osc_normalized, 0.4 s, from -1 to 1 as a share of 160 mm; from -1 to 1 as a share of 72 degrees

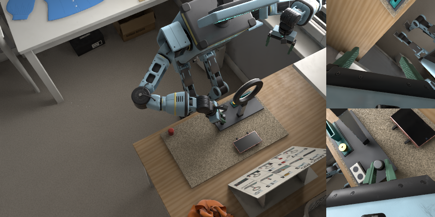R 475 -174 833, 25 52 -81, 90 -43 0, 22. L 342 239 1040, 0 0 -100, -86 -50 0, 110. Base. Camera 1033 -762 2267, -47 20 -86, 48 88 -5

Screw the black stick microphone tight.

[0.000, 0.001, -0.003, 0.000, -0.002, -0.430, 1.00, 0.000, 0.000, 0.000, 0.000, 0.000, 0.000, -1.00, 0.000, 0.000, 0.000]
